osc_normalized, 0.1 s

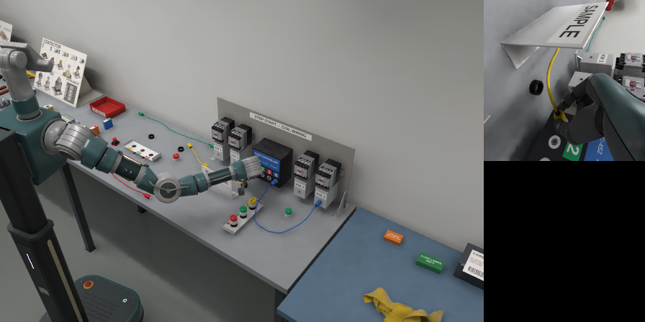R 535 -600 75, 67 -22 -71, 22 97 -10, 1, tips 15 36 123, 20 59 126, 7 45 63, -10 43 56, -22 42 50. Base. Camera -797 -1188 1255, 72 34 -61, 42 -91 -2

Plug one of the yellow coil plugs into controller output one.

[0.000, 0.000, 0.000, 0.000, 0.000, 0.000, 1.00, 0.000, 0.000, 0.000, 0.004, -0.007, -0.004, 0.000, 0.000, 0.000, 0.000, 0.000, 0.000, 0.000, 0.000, 0.000, 0.000, 0.000, 0.000]
